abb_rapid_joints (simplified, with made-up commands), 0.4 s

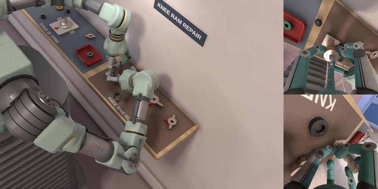R joints 33 24 -32 103 99 -98 -9, 481 -42 830, 9 69 -72, 8 72 69, 17, tips 0 11 140, 16 10 109, -16 9 109. L joints 80 12 -82 92 120 -118 -90, 480 -5 900, 0 0 -100, 87 -49 0, 31, tips 0 25 146, 19 -11 145, -21 -12 146. Torso joints 350. Base. Camera -84 -648 1814, 48 40 -79, 75 -65 12
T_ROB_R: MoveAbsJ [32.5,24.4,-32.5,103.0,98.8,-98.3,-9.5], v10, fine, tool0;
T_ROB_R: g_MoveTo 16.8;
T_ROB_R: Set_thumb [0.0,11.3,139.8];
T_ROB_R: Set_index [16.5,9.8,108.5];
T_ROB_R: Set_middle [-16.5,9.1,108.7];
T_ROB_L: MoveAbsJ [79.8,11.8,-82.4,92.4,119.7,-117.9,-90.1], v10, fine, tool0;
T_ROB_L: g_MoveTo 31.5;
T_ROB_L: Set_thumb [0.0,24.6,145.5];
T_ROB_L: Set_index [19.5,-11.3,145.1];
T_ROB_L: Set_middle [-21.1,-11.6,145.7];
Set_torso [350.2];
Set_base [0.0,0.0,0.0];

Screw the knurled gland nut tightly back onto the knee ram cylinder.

T_ROB_R: MoveAbsJ [31.5,23.6,-33.1,101.1,97.1,-98.5,-10.6], v40, fine, tool0;
T_ROB_R: g_MoveTo 33.3;
T_ROB_R: Set_thumb [0.0,-36.2,157.4];
T_ROB_R: Set_index [16.5,9.9,109.1];
T_ROB_R: Set_middle [-16.6,9.1,108.7];
T_ROB_L: MoveAbsJ [73.0,10.4,-72.7,92.1,120.8,-130.9,-141.5], v100, fine, tool0;
T_ROB_L: g_MoveTo 19.2;
T_ROB_L: Set_thumb [0.0,26.0,145.8];
T_ROB_L: Set_index [19.7,-12.3,145.2];
T_ROB_L: Set_middle [-22.2,-11.6,145.8];
Set_base [0.2,0.2,0.0];
